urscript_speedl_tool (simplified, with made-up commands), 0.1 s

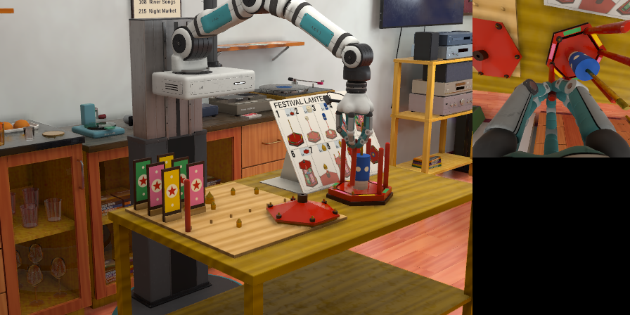R 343 417 1879, 0 100 0, 100 0 -9, 10, tips 0 -9 146, 11 -3 146, 8 11 146, -9 12 146, -11 -4 146. Base. Camera 605, 0 24 97, 100 0 0

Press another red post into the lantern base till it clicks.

speedl(in_tool([0.004, 0.003, 0.028, 0.00, 0.00, 0.00]), a=5)
rq_move(240)
set_thumb([0.000, 0.000, 0.000])
set_index([0.000, 0.000, 0.000])
set_middle([0.000, 0.000, 0.000])
set_ring([0.000, 0.000, 0.000])
set_little([0.000, 0.000, 0.000])
set_base([0.000, 0.000, 0.00])
